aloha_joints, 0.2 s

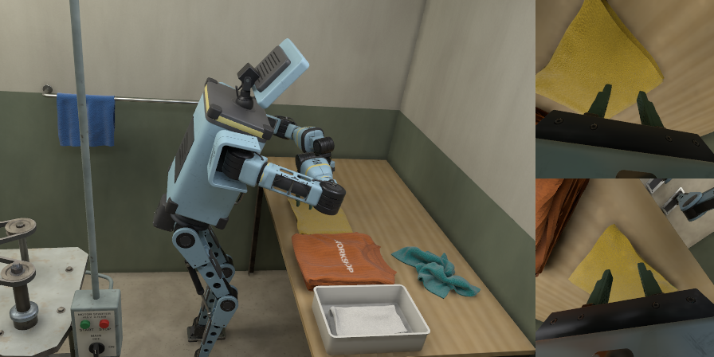R joints 98 26 -94 123 69 -87 40, 364 -55 912, 12 3 -99, -84 53 -9, 45. L joints 84 27 -72 104 63 -96 16, 478 91 910, 13 -4 -99, 80 59 8, 46. Torso joints 461. Base. Camera -158 -1782 1981, 18 86 -47, 98 -14 11
[1.463, 0.473, -1.255, 1.812, 1.093, -1.670, 0.285, 0.41, 1.719, 0.447, -1.643, 2.145, 1.210, -1.526, 0.702, 0.41, 0.461, 0.000, 0.000, 0.000]

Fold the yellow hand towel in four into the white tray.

[1.473, 0.418, -1.217, 1.670, 1.121, -1.668, 0.327, 0.41, 1.694, 0.437, -1.601, 2.095, 1.251, -1.520, 0.795, 0.41, 0.461, 0.000, 0.000, 0.000]
